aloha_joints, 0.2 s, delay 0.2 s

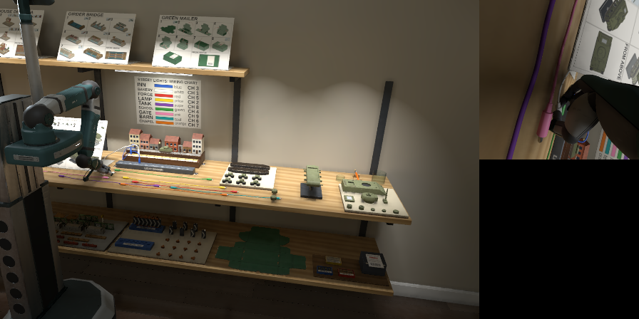R joints -81 73 129 -82 -67, 148 417 3, 63 49 -60, -62 78 -2, 1, tips 17 35 106, 18 58 107, 6 44 66. Torso joints 787. Base. Camera 1107 -1372 822, -12 93 -35, 99 15 4
[-1.420, 1.268, 2.259, -1.437, -1.162, 0.01, 0.017, 0.035, 0.106, 0.018, 0.058, 0.107, 0.006, 0.044, 0.066, 0.787, 0.000, 0.000, 0.000]

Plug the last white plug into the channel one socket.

[-1.421, 1.254, 2.270, -1.433, -1.161, 0.00, 0.019, 0.045, 0.101, 0.020, 0.049, 0.103, 0.006, 0.045, 0.062, 0.787, 0.000, 0.000, 0.000]
